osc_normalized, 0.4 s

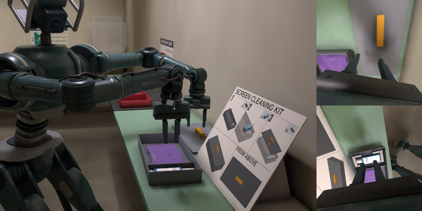R 526 -45 151, 0 0 -100, -87 -50 0, 24. L 496 364 87, 0 0 -100, 97 26 0, 54. Base. Camera 895 -1108 532, -35 91 -23, 93 36 0

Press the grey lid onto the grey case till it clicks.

[0.000, 0.000, 0.000, 0.000, 0.000, 0.000, 0.56, -0.026, 0.410, -0.008, -0.004, 0.000, 0.368, 0.01, 0.000, 0.000, 0.000]
